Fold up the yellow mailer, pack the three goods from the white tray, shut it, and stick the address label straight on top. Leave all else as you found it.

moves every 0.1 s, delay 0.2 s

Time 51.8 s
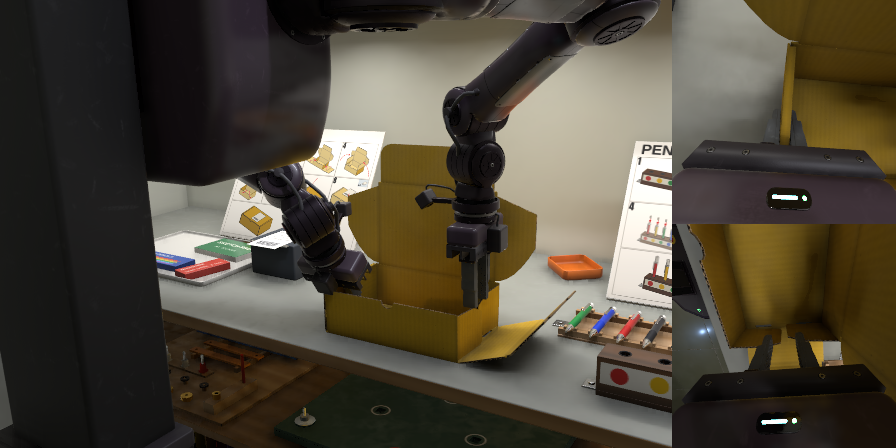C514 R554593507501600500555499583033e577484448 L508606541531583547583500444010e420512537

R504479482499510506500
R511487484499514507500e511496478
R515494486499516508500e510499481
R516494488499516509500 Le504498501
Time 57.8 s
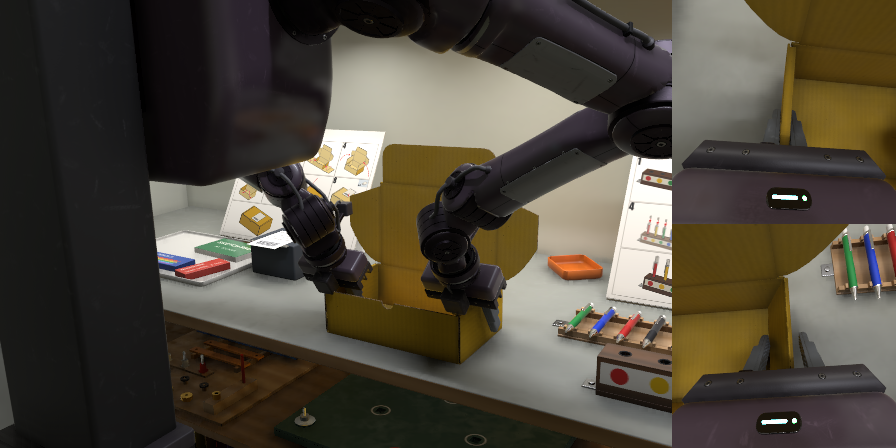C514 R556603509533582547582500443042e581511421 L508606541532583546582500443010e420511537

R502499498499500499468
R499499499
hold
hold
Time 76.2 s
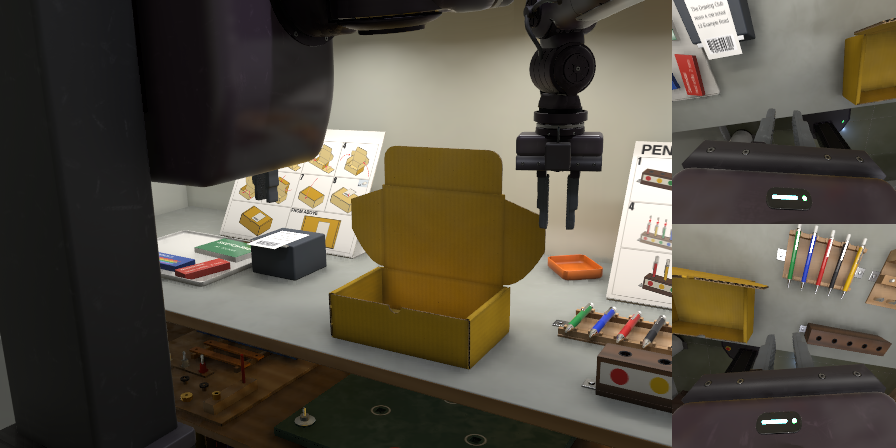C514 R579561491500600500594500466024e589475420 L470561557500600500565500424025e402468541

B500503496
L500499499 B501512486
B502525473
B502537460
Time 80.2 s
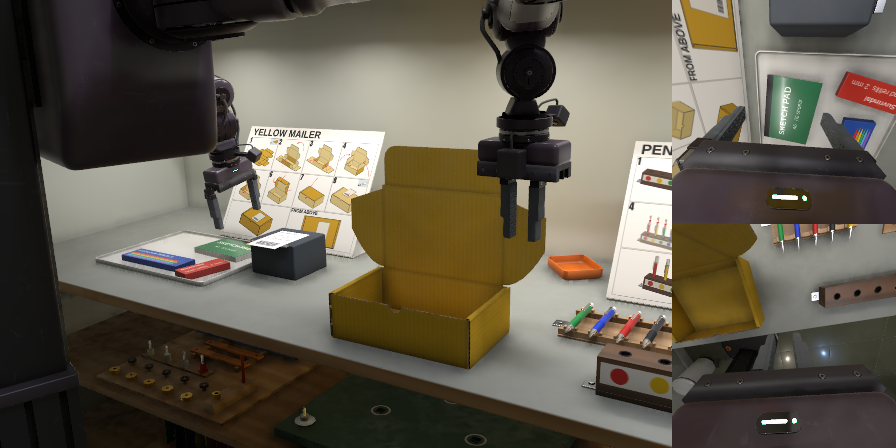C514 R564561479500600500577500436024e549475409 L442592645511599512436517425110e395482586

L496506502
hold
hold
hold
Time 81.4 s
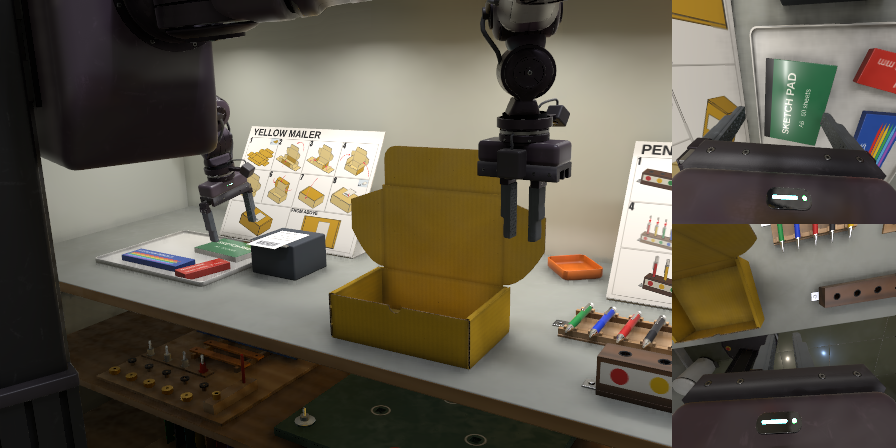C514 R564561479500600500577500436024e549475409 L440598648512598513436517425110e397486586

L502515503
L500510500
L496504495
L493501491
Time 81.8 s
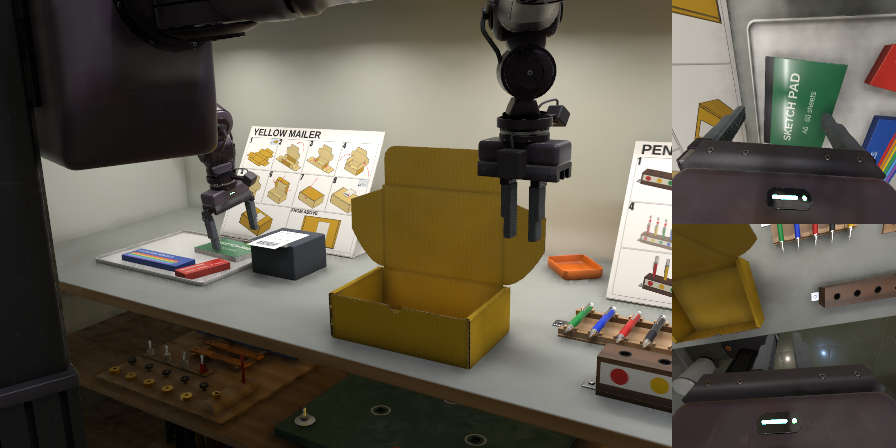C514 R564561479500600500577500436024e549475409 L440604650512599513436517425110e401489587

L491501490
L492500491
L495497494
L497492496
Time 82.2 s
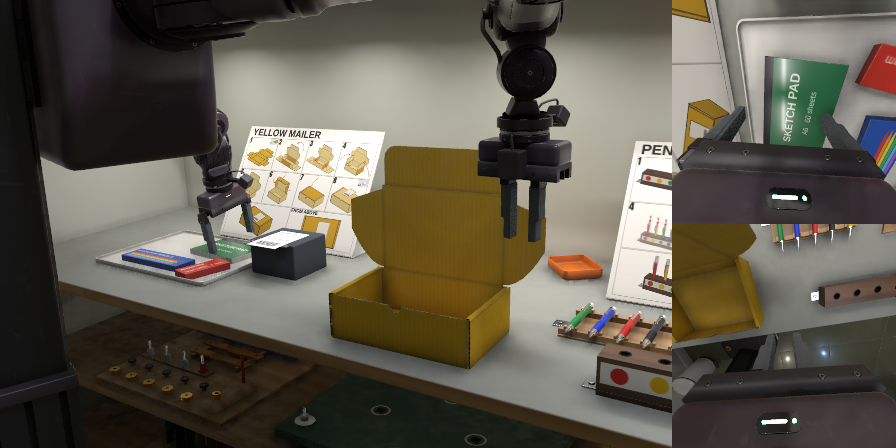C514 R564561479500600500577500436024e549475409 L438604647511599513436517425110e399489586

L493484491
L487480485
L489486488
hold
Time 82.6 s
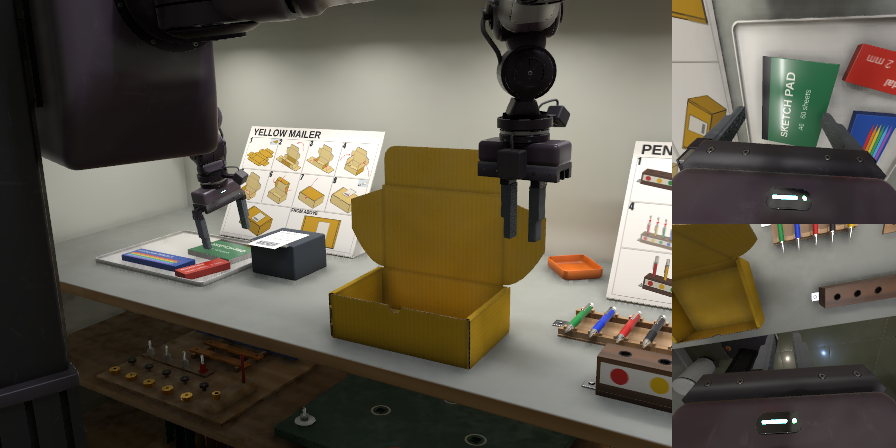C514 R564561480500600500577500436024e549475409 L435600644511598513436517425110e393486585

hold
hold
hold
hold
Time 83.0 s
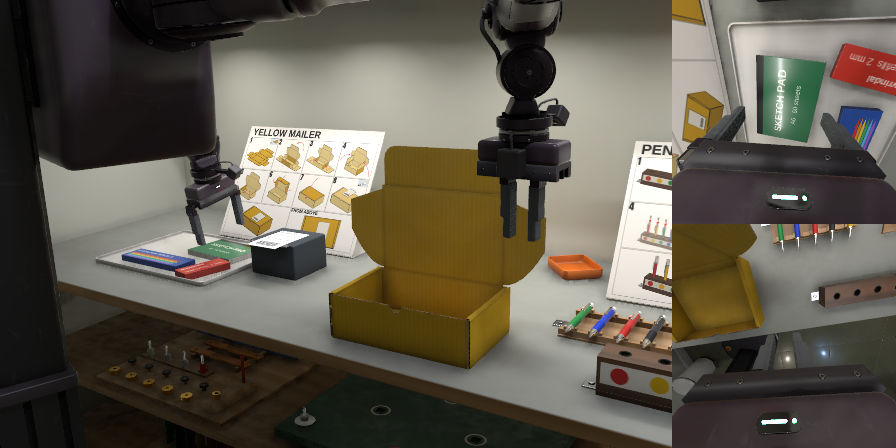C514 R564561479500600500577500436024e549475409 L433598642512598513436518425110e388484584

L498498498
L498498498
L499498498
hold
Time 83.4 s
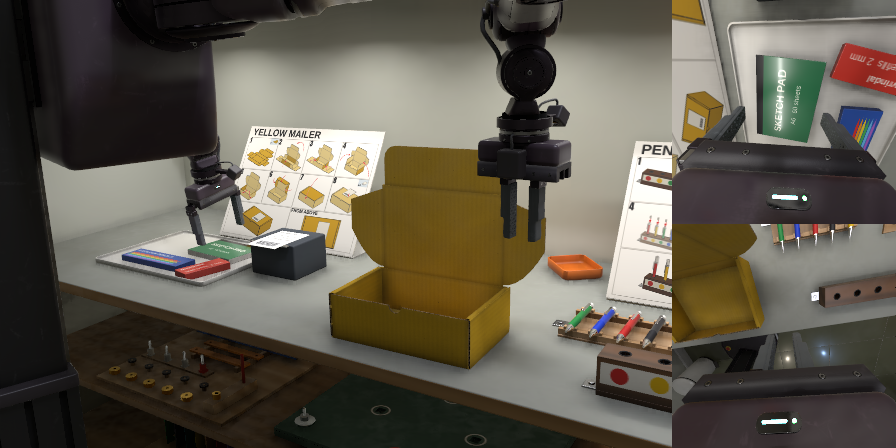C514 R564561479500600500577500436024e549475409 L433598642512598513436518425110e387484584

hold
hold
L500509497
L500518495
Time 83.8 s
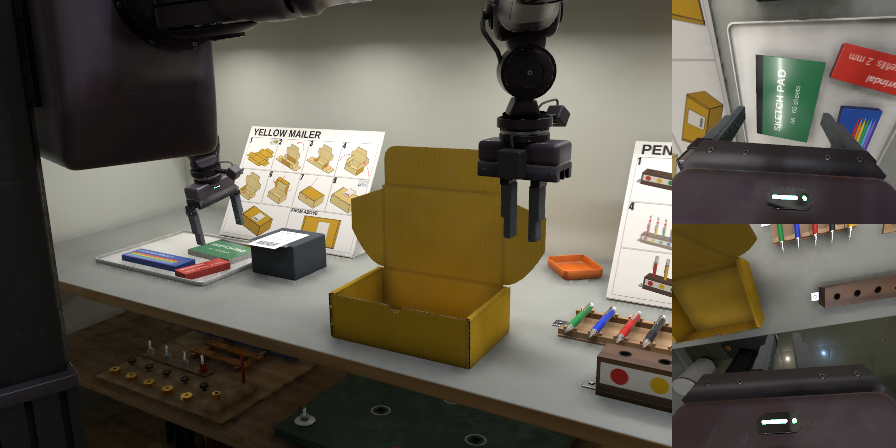C514 R564561479500600500577500436024e549475409 L433597642512598513436517425110e387484584

L500518496
L500514499
L502508502
L504503504500500501500
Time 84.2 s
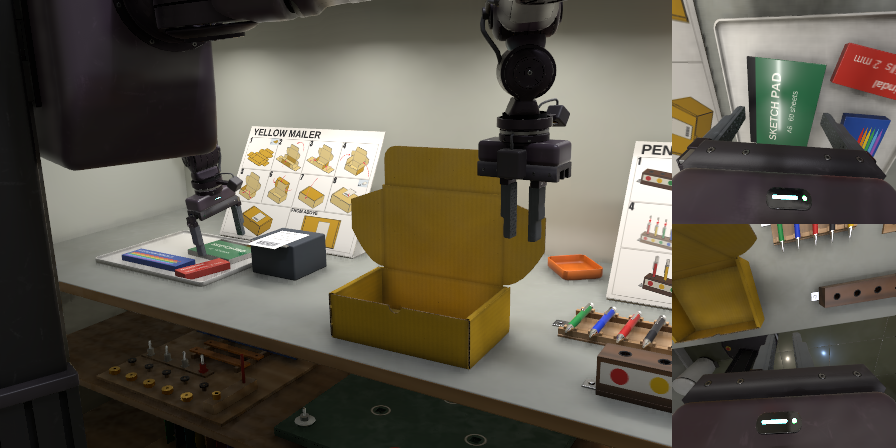C514 R564561479500600500577500436024e549475409 L433605641512598513436517425110e391487585

L504502503497500503500
L501504500493500506500
L500505499492500508500
L500505499493500508500
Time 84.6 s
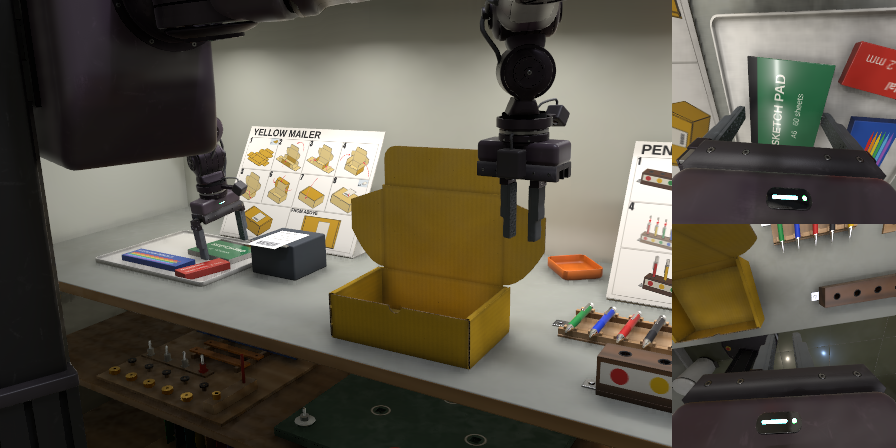C514 R564561479500600500577500436024e549475409 L434607643509599509436513424110e396489586

L500502499496500505500
hold
hold
L499498498500500499460
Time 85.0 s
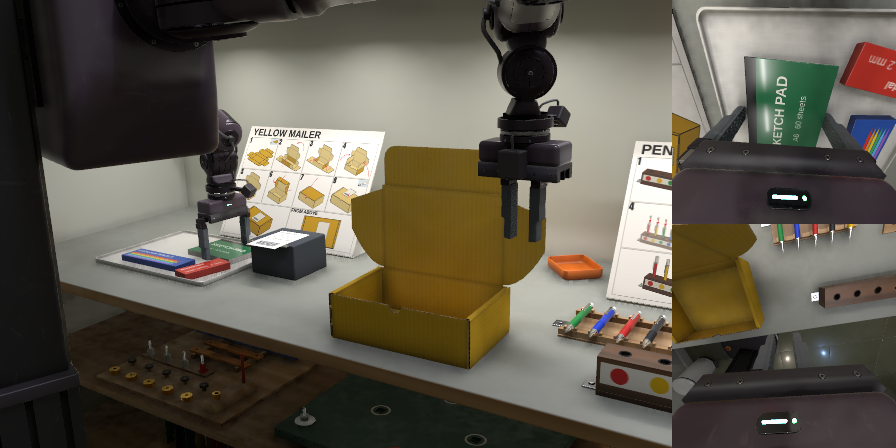C514 R564561479500600500577500436024e549475409 L435609643500600500435500424110e409494586

L500499498500500500460
L500499498500500500460
hold
L500499499500500500490
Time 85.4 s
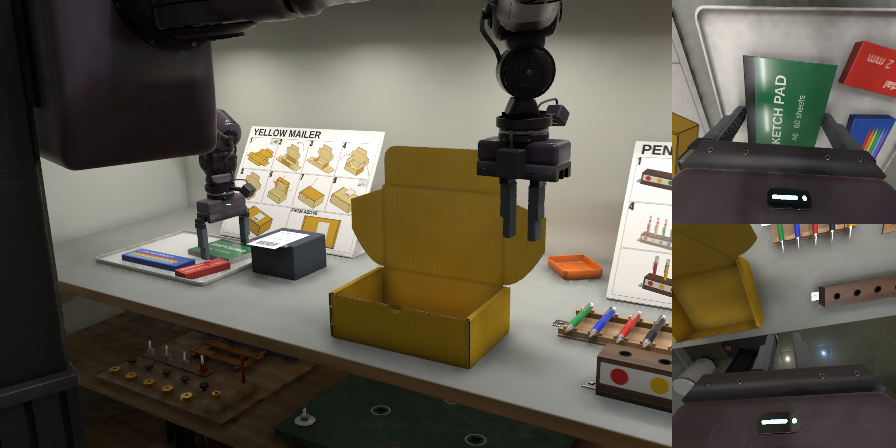C514 R564561479500600500577500436024e549475409 L435609643500600500435500424105e409494586

L500498499500500500490
L499498498500500500490
hold
hold
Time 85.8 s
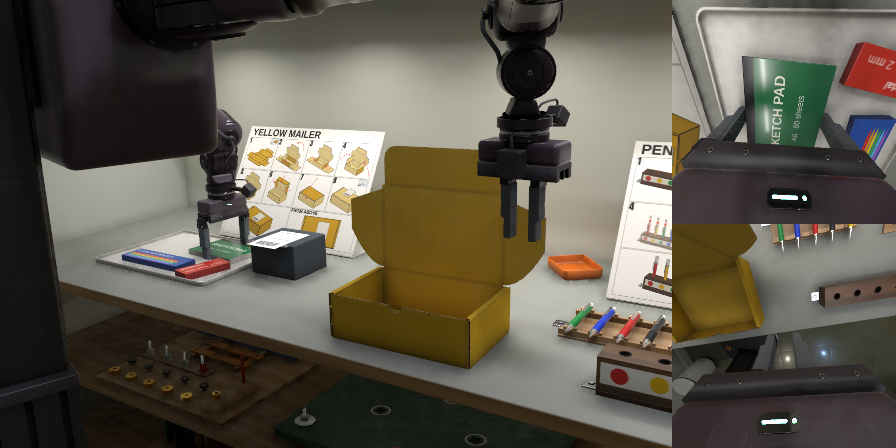C514 R564561479500600500577500436024e549475409 L435609643500600500435500424104e409494586

hold
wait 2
L499476498
L500453498
L500443496
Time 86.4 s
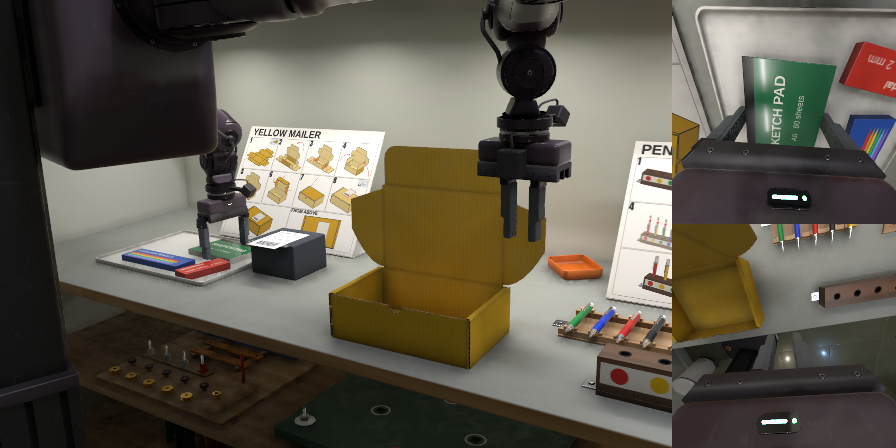C514 R564561480500600500577500436024e549475409 L435606643500600500435500424104e407492587

L502447490
L509464475500499500500
L516483458
L520493450500499500500
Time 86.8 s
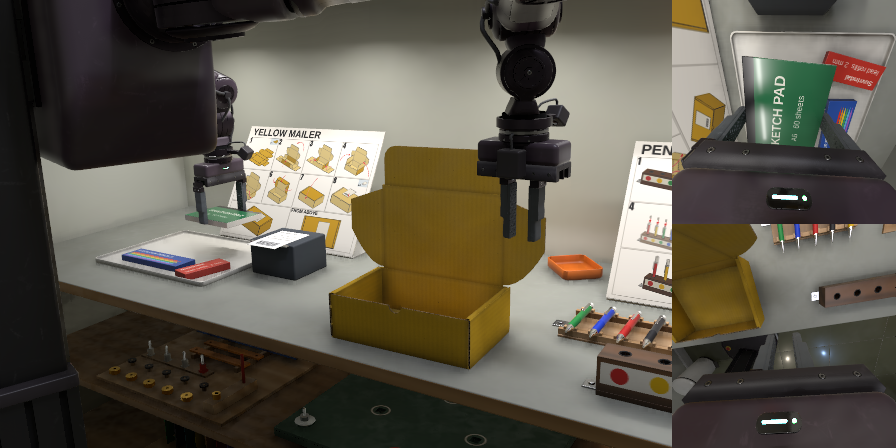C514 R564561479500600500577500436024e549475409 L437585638500600500436500423104e395481586

L521497449
L520498449499499500500
L519498448
L520498448500499500500
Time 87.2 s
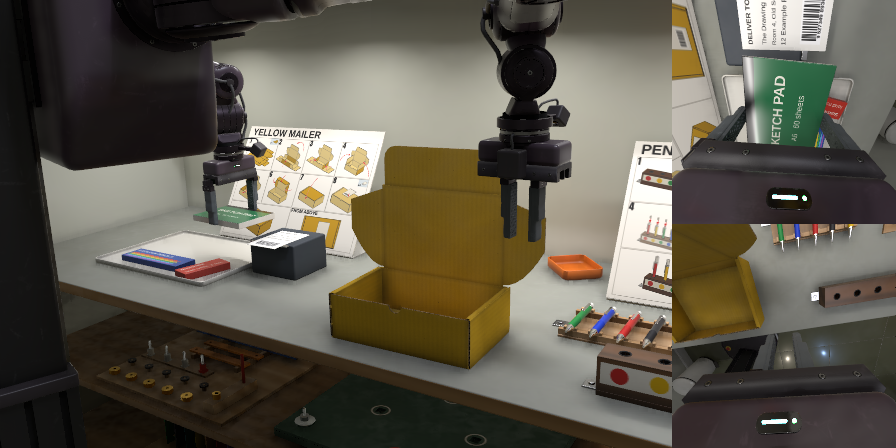C514 R564561479500600500577500436024e549475409 L447584617500600500437500422104e388480585

L520498449500499500500e510499503
L520498449e516498504
L520498449499499500500e519499504
L520498449e523502504
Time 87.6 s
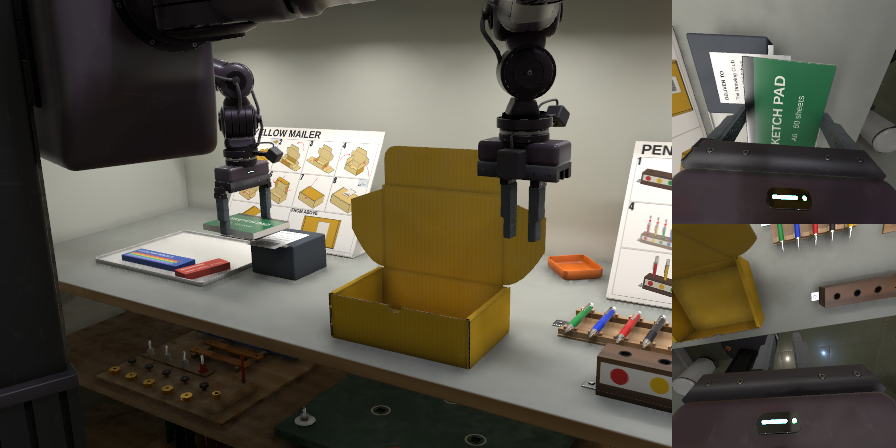C514 R564561479500600500577500436024e549475409 L456584595500600500438500421104e391480585

L520498449500499500500e528502504
L520499449e531501504
L520498450500499499500
L519498449
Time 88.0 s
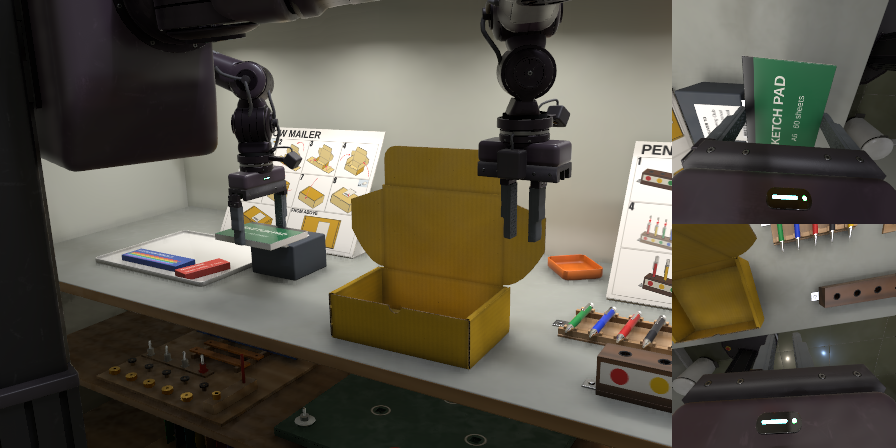C514 R564561479500600500577500436024e549475409 L467583573500600500439500420104e402481587

L520499449499499500500e545503497
L525499453500498500500e552500494
L530498457e553501490
L536499462500499500500
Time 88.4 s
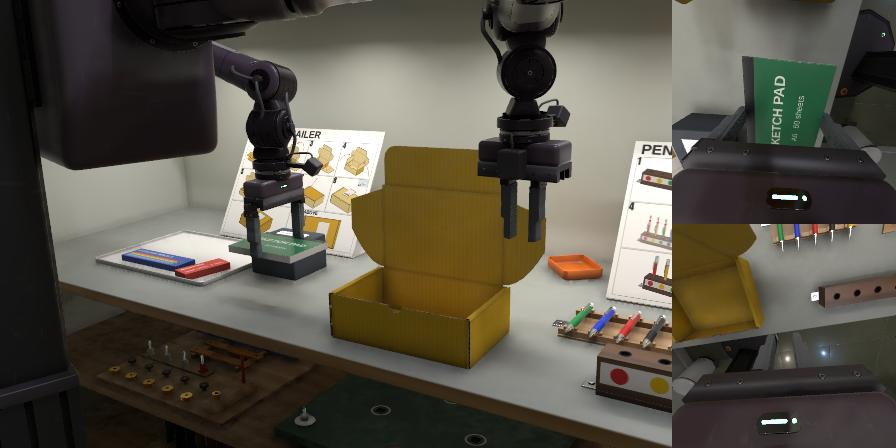C514 R564561479500600500577500436024e549475409 L476583554500600500441500419104e415482588

L541500466
L543499469499499500500
L543499469
L542499469500499499500e544505470
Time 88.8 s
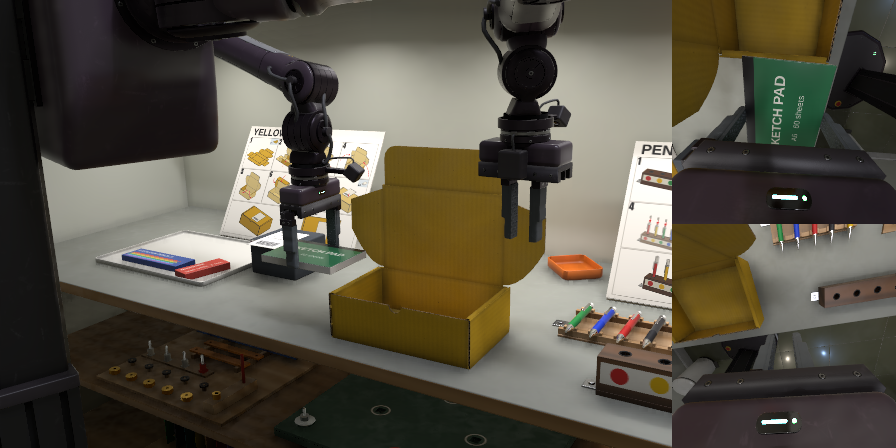C514 R564561479500600500577500436024e549475409 L496583537500600500442500418104e443485580

L542499469e542502467
L543500470500499499500
L544502472
L545507477500499500500
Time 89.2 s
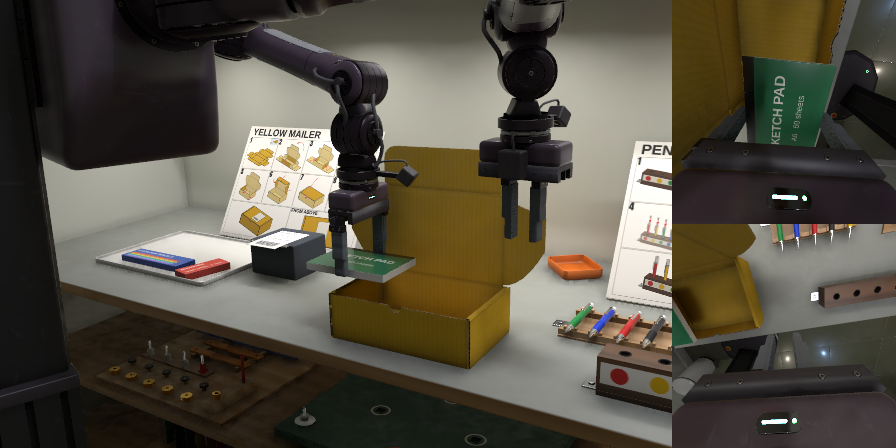C514 R564561479500600500577500436024e549475409 L513584526500600500443500418104e458486570

L543510483
L526507491
L507502498
L498499502500500498500
